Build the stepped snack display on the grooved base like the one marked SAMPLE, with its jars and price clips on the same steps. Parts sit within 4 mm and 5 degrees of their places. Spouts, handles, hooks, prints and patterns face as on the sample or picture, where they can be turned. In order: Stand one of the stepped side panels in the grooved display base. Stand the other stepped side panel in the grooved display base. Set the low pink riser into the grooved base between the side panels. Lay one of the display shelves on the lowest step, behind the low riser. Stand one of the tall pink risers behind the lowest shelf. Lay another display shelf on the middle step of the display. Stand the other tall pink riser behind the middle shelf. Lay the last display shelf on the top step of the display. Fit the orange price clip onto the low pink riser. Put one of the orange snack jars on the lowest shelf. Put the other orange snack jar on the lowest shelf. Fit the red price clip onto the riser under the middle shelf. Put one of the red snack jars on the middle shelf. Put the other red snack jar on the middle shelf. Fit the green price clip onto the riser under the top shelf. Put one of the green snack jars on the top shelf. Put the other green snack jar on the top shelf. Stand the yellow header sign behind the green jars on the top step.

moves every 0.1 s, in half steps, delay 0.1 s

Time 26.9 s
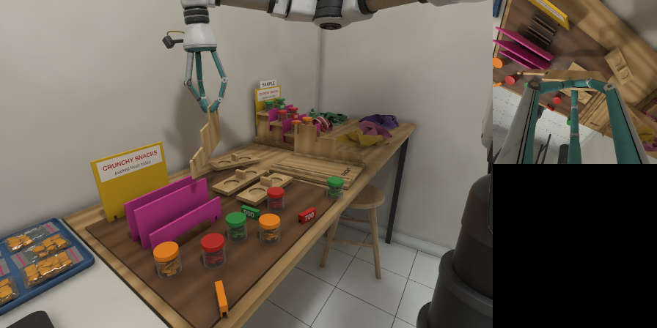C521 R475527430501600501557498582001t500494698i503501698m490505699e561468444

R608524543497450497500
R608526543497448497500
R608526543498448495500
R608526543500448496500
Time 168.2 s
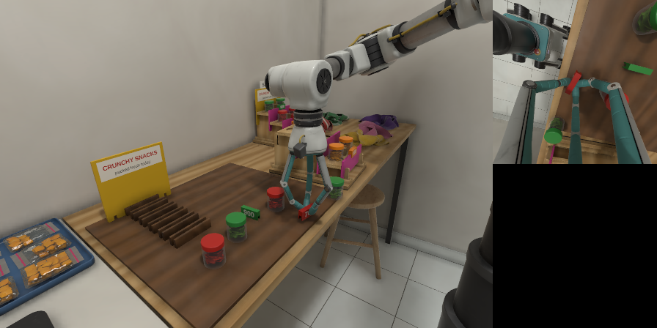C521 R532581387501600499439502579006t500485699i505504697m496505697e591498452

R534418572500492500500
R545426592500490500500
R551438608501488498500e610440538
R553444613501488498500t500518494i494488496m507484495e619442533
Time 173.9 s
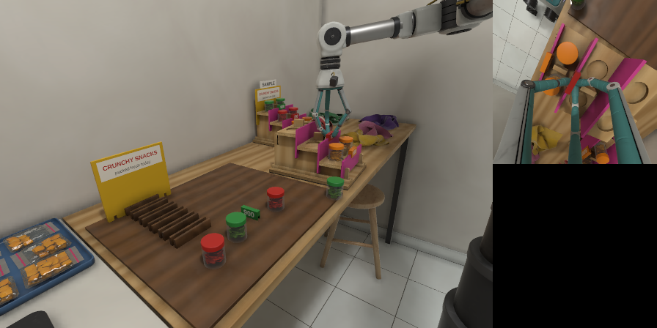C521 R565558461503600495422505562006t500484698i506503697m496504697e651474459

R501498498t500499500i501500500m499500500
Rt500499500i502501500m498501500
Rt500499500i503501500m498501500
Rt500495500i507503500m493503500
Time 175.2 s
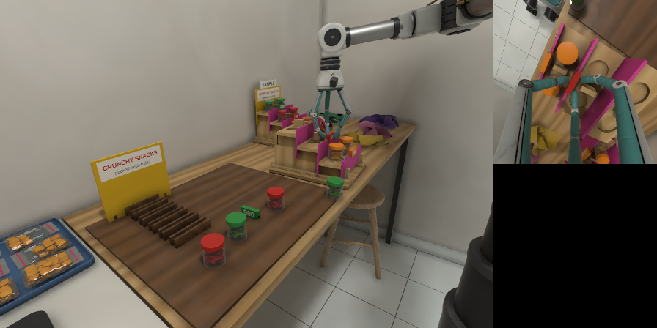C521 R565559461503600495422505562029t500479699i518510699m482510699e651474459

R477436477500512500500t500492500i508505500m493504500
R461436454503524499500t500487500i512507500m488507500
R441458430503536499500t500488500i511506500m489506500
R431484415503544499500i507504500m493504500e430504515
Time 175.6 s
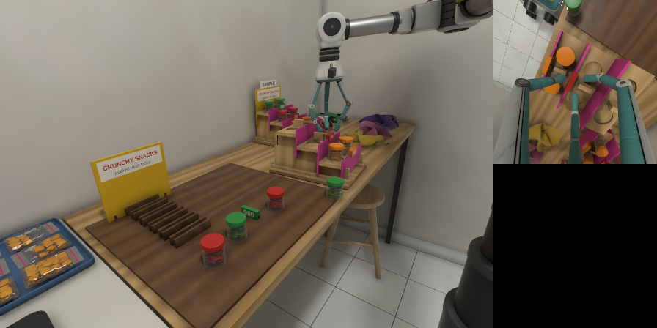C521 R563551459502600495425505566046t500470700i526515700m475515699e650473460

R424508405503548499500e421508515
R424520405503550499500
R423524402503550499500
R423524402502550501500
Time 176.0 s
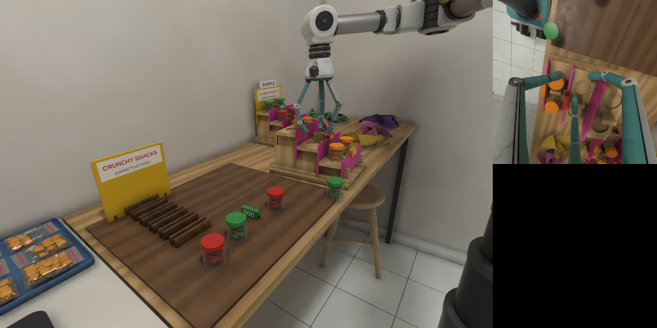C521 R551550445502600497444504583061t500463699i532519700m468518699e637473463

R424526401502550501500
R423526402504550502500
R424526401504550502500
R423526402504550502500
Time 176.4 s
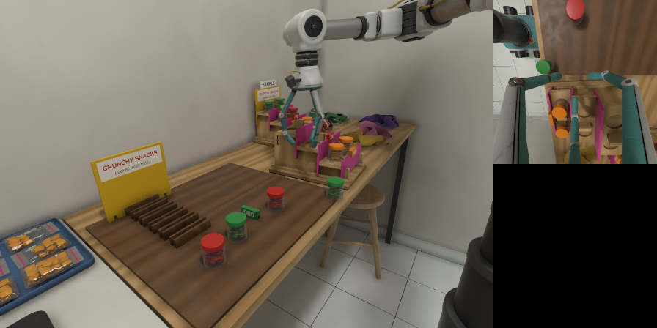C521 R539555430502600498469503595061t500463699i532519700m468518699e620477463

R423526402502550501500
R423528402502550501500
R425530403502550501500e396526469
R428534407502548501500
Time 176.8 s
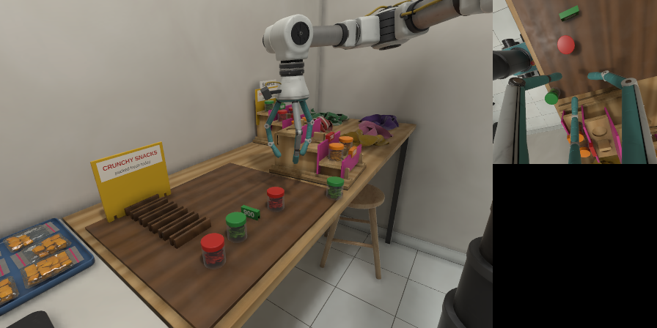C521 R527559415501600499496501600061t500463699i532519700m468518699e602482460

R442540424501538503500
R459542445501528503500
R478532471
hold
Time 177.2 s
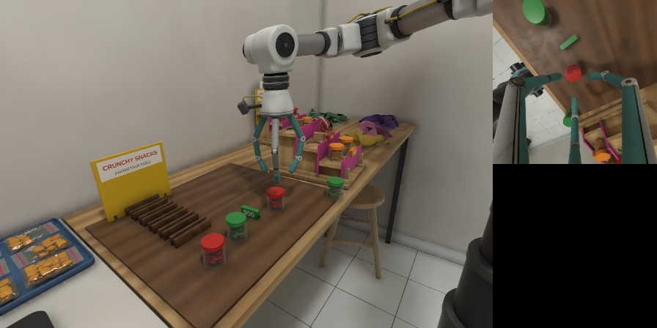C521 R516566402501600500519500598061t500463699i532519700m468518699e588487454

R498504495
hold
hold
hold
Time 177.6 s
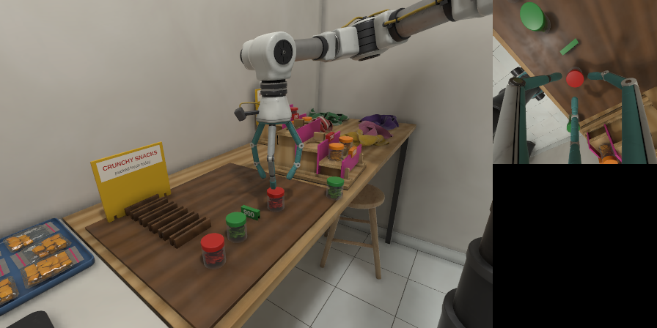C521 R515568401500600500522500598061t500463699i532519700m468518699e586488453

R501512498
R501528498502500501500
R503540497
R502540496t500503500i498499500m502499500
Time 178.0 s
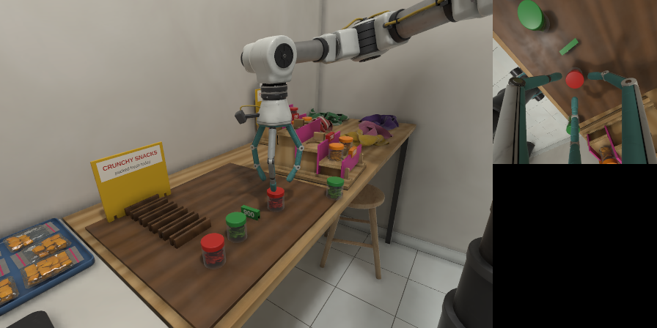C521 R515571401500600500522500598061t500463699i532519700m468518699e586489453

R502536496t500505500i496497500m504498500
R499532497t500505500i496497500m504498500
R501522498t500505500i496498500m504498500
Rt500504500i496498500m504498500
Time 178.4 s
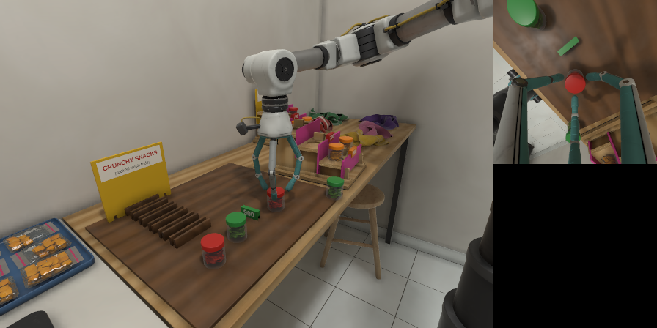C521 R515577401500600500522500598052t500468700i529516700m471516699e587492452

R501502498t500504499i494497499m506497499
Rt500502500i498499500m501499500
Rt500504500i496498500m504498500
Ri501500500
Rt500499500m504498500
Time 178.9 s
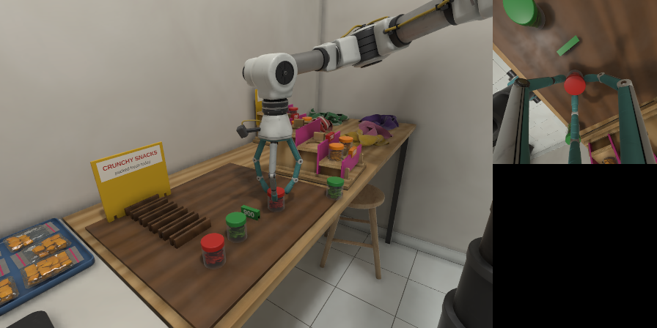C521 R515578401500600500522500598043t500473699i524514700m476514699e587493452

Rt500505499i492495498m506496498
Rt500512496i483491495m513491495
Rt500519495i478488493m519488493
Rt500517495
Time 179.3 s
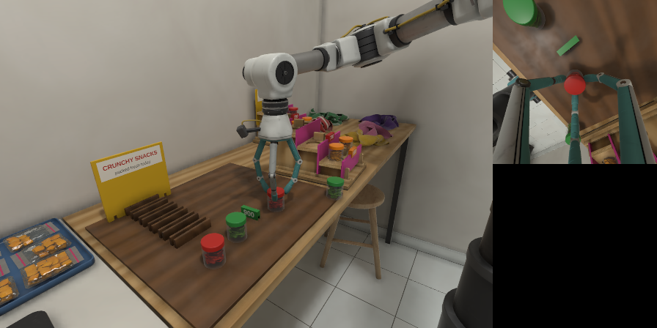C521 R515578401500600500522500598040t500474699i523513699m478513699e587493452

Ri481487493m520488493
Ri481486493
Rm519487493
hold
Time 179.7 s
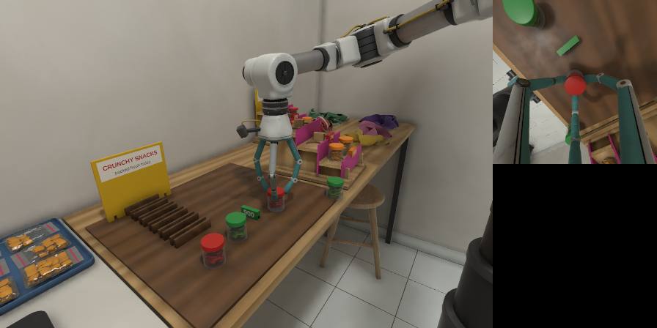C521 R515578401500600500522500598039t500475699i523514699m478513699e587493452

hold
R502476501500502500500
R508452508500504500500
R523426532500512500500
R542416558500522500500
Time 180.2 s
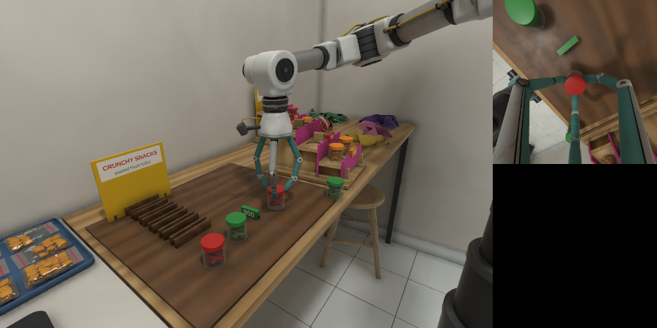C521 R516575401500600500523500597039t500475699i523513699m478513699e587491453

R558414582500530500500
R569418596500536500500
R573422602501538498500
R575424603501538498500
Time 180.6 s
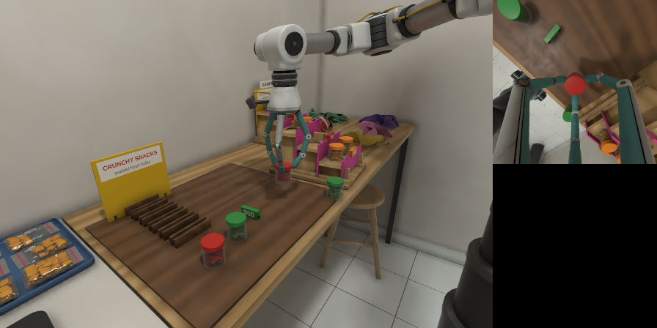C521 R523562413499600500536500593039t500475699i523513699m478513699e599484459

R575426603501538498500
R575426603500538500500i481486493m518486493
R575424603500540500500
R575424603500538500500
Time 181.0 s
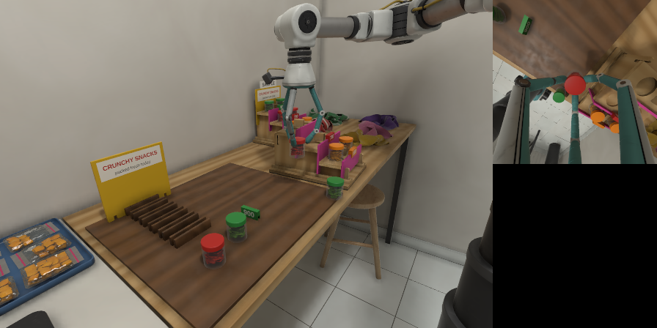C521 R535551430499600500555500583039t500475699i523513699m478513699e618478463

R574426605501540498500e599458498
R576432606499540497500
R577440608501540498500
R578452611501540498500
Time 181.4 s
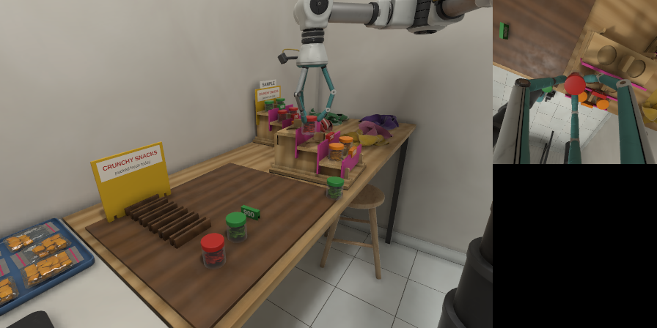C521 R547539448500600500572500569039t500475699i523513699m478513699e634472463

R577476608500540500500
R573502602500538500500
R561540584500532500500i482485493
R547568562501524498500
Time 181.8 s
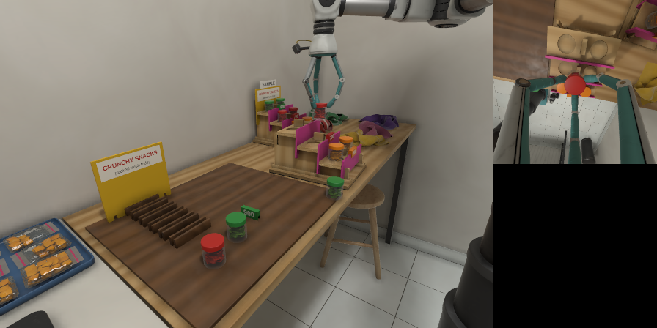C521 R559534465500600499586501552039t500475699i523513699m478513699e648469461

R528580536501514498500
R514574517503508499500
R507550505
R503524499
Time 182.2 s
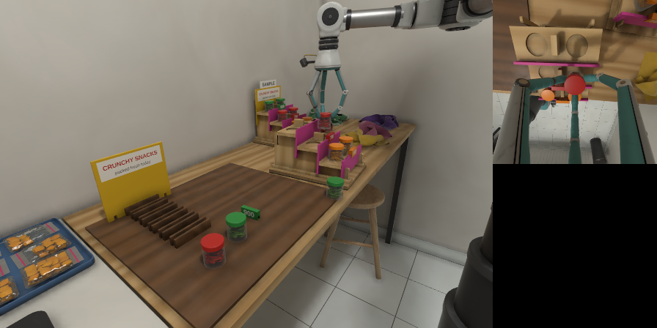C521 R565546474500600499591500542039t500474699i523512699m478513699e652472459

Rt500516496m517486494
hold
hold
R499498497
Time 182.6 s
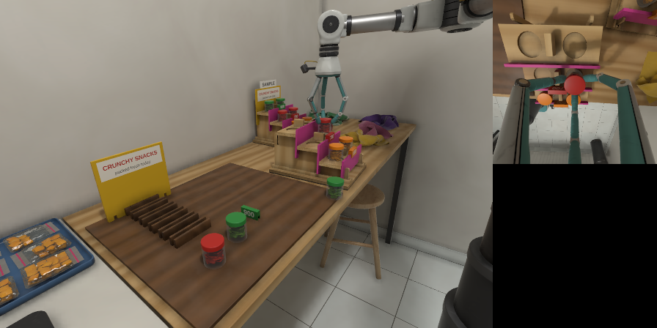C521 R566549474500600500591500541039t500474699i523512699m478512699e653473459

R498502495
R498506495502500501500
R498510495
R500510496504500502500
R502510496
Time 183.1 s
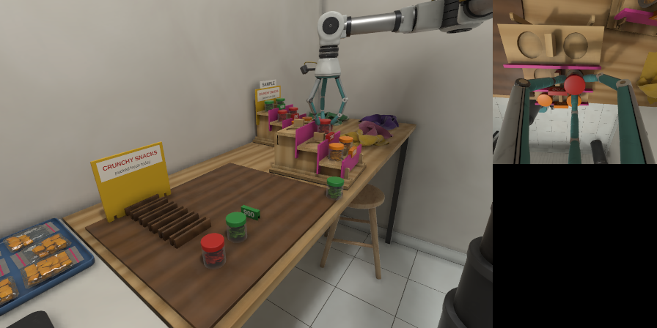C521 R565550474500600501591500542039t500474699i523512699m478512699e653473459

R502510496
R500510496
R499512497
R499510497
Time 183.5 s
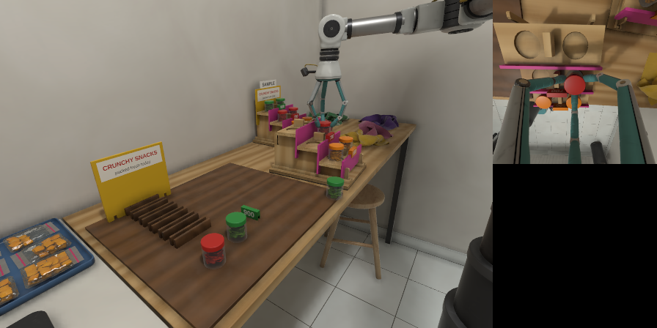C521 R565552474499600502591500541039t500474699i523512699m478512699e653474459

R499508497
hold
R502502496
hold
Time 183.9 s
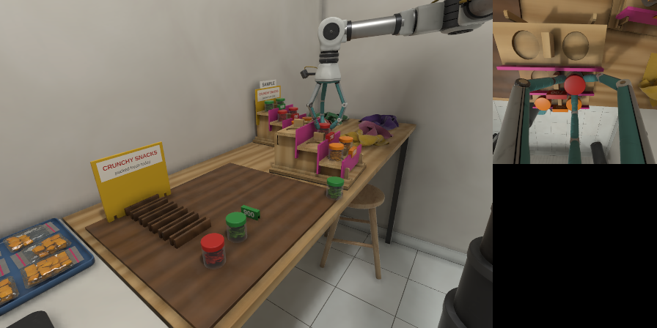C521 R565554474499600502591500542039t500474699i523512699m478512699e653474459

Rm516485494
hold
Rt500512497i487489496m512489496
Rt500504499i496496499m505497499
R500500496t500499500i501500500m500501500
Rt500499500i501501500m499501500
Rt500499500i501501500m498501500
Rt500498500i502501500m498501500
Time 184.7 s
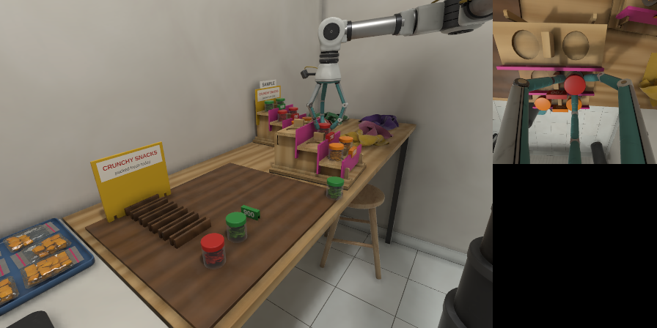C521 R565554474499600502591500541043t500472699i525514699m477513699e653474459

Rt500495500i504502500m495503500
R501496498i504503500m495503500
hold
R501484498t500499500
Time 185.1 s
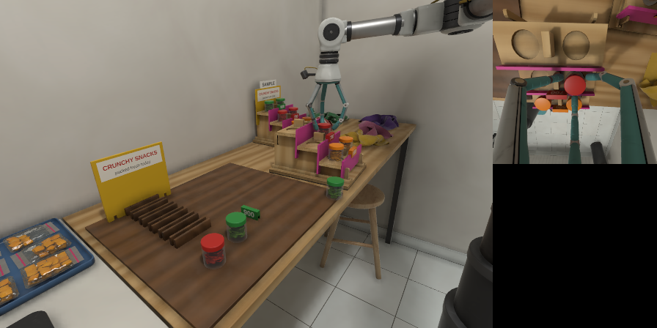C521 R565554474499600502591500542053t500467699i529516699m472516699e653474459

R500462496m499501501
R491442481t500496501i503502501m497502501
R475432458e484482506
R453442429501502498500m498501500e459486513
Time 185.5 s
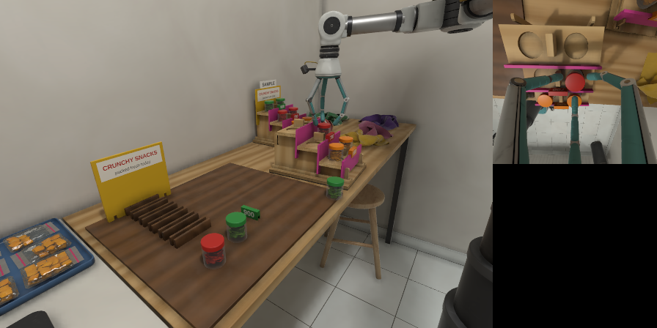C521 R565549473499600502591500541059t500464700i531518700m469518700e653473459

R435466405
R424490390499504497500
R420508384498504499500
R419516381
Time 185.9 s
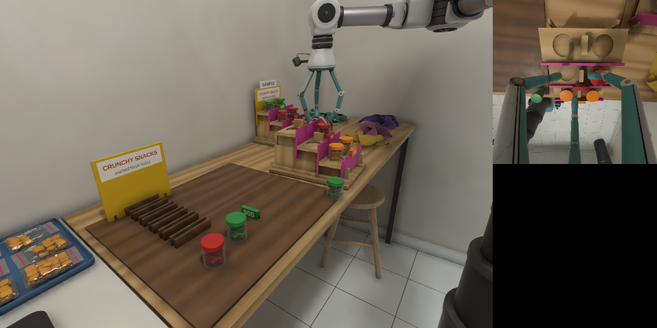C521 R555544459500600502592499540062t500463700i532519700m468518700e645472461

R417518380499504502500
R417520380e399518506
R417520380499504502500e393518500
R417520380e386516495
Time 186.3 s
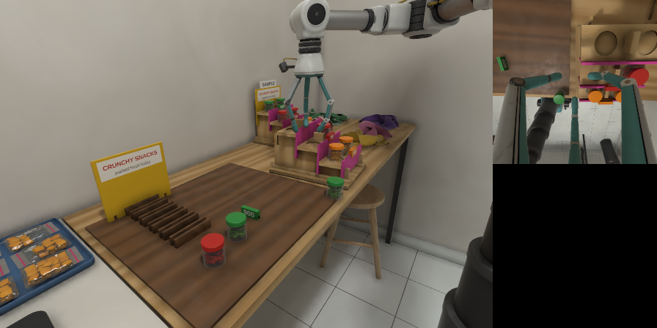C521 R542547440500600502592499538062t500463700i532519700m468519700e629475463

R417520380498504499500
R419520381
R419520381498504499500
R419520381499504502500
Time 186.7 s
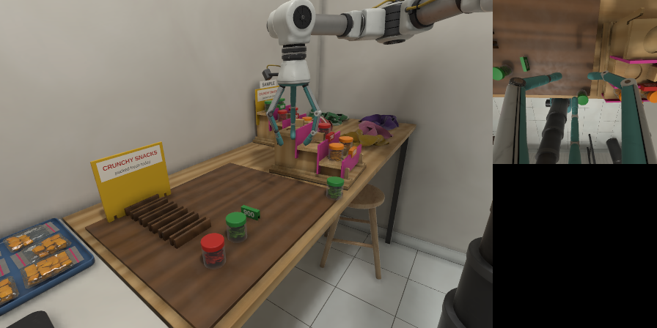C521 R528550422501600501593499537062t500463700i532519700m468519700e609478462

R420520379499504502500
R417520380
R417520380499504502500
R417520380
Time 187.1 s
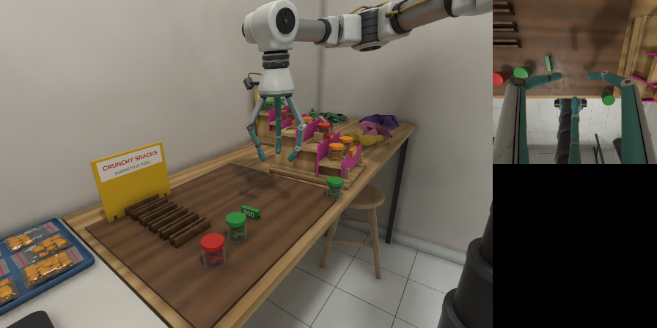C521 R515554403500600501594499535062t500463700i532519700m468519700e589482456

R419520381499504502500
R420520379
R419520381500504500500
R419520381
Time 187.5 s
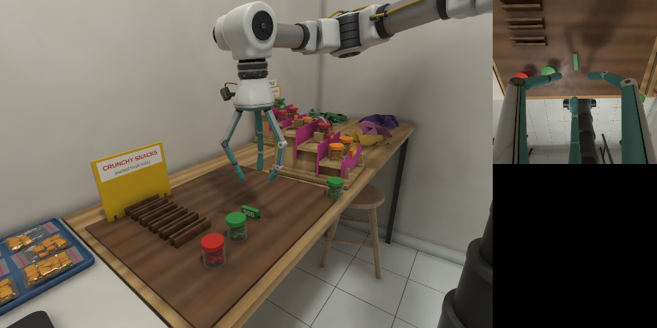C521 R502558384500600500594500533062t500463700i532519700m468519700e570485445

R419520381499504502500
R419522381499504502500
R420526384499504502500
R431532399
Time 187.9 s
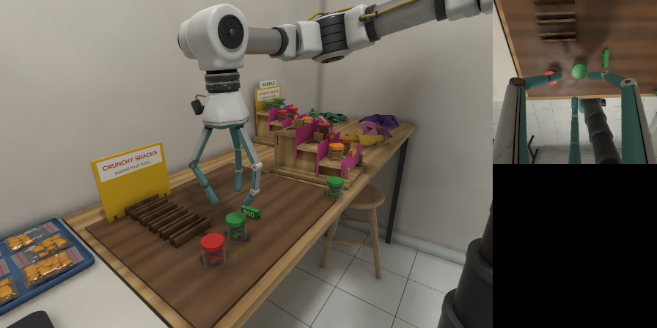C521 R489561365501600500595499531062t500463700i532519700m468519700e554488429

R449540423
R470536454
R486522476
hold
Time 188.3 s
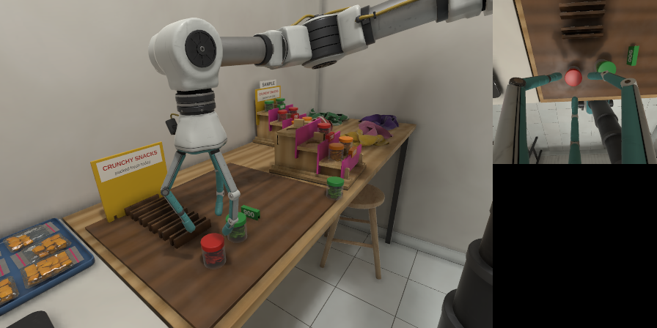C521 R481567353501600500595499530062t500463700i532519700m468519700e544491416

hold
hold
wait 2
R503500499
hold
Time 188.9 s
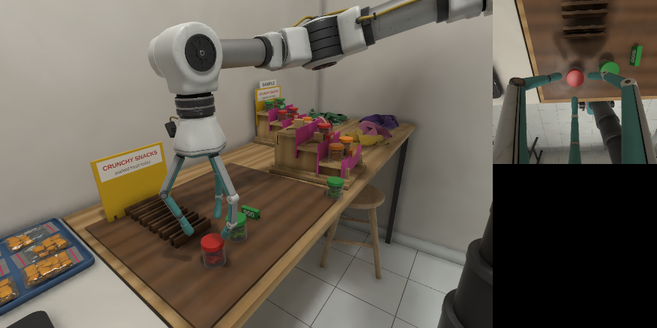C521 R480568353500600500595500530062t500463700i532519700m468519700e544491415

hold
hold
hold
R501514498500502500500
R501528498
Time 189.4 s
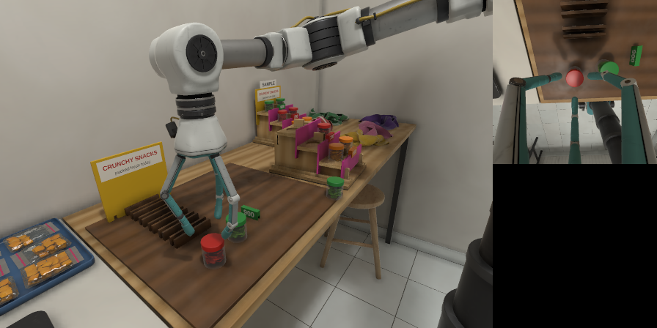C521 R481568353500600500595500530062t500463700i532519700m468519700e544491415

R501540498
R501540498t500504500i497498500m503499500
R501536498t500506500i495497500m505497500
R501532498t500506500i495497500
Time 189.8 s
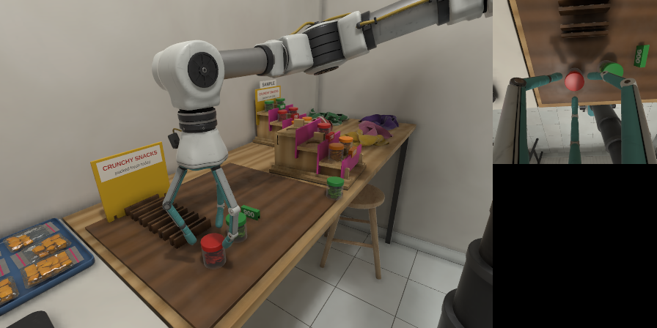C521 R481574353500600500596500529058t500465700i531518700m469518700e545494415

R499522497t500505500i495497500m505497500
Rt500504499i495497499m504498499
Rt500510498i488493497m511494497
Rt500503500i497498500m502499500
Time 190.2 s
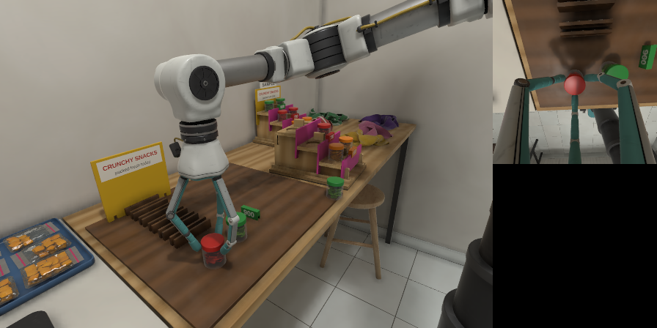C521 R480578353500600500596500529043t500472699i524514700m475514699e545496414

Rt500501500i499499500
Rt500506498i491495497m508495498
Rt500513496i483490494m517490495
Rt500516495i479487493m521488493
hold
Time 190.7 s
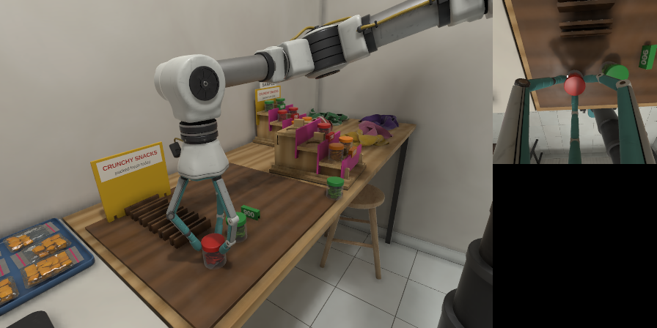C521 R480578353500600500596500529039t500474699i522513699m477513699e545496414

hold
R501476498
R504452502
R509422510
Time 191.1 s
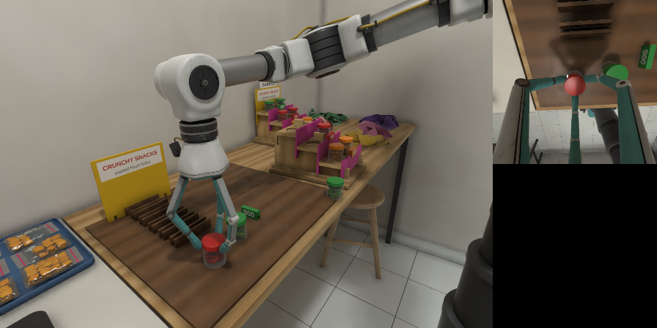C521 R481577353500600500596500529039t500475698i522513699m478514699e545496414

R517406521
R528400536
R538406552500498500500
R552414571
